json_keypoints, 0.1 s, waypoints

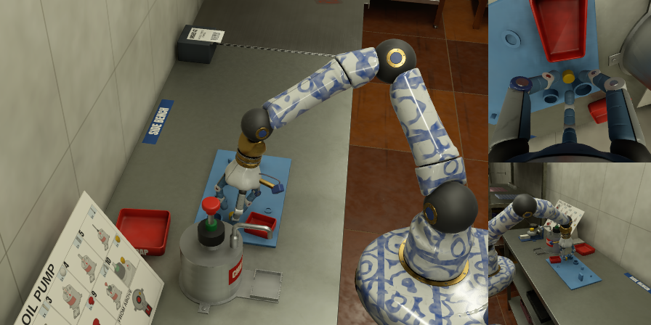R 538 -60 48, 18 11 -98, 74 64 21, 35, tips 0 -26 147, 22 13 147, -22 13 147. Base. Camera 374 1039 1159, 10 -75 -65, -99 -15 2
{"arm": {"points": [516.8, -72.9, 165.8, 517.7, -77.2, 42.8, 558.0, -42.1, 54.0], "thumb": [0.0, -25.6, 146.7], "index": [21.6, 12.6, 147.0], "middle": [-22.1, 12.5, 146.9]}, "base": [0.0, 0.0, 0.000]}

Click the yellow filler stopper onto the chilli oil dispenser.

{"arm": {"points": [516.0, -72.4, 152.2, 521.2, -74.2, 30.2, 554.2, -44.8, 39.5], "thumb": [0.0, -20.6, 146.7], "index": [16.6, 9.6, 147.0], "middle": [-17.1, 9.5, 146.9]}, "base": [0.9, 0.7, 0.000]}
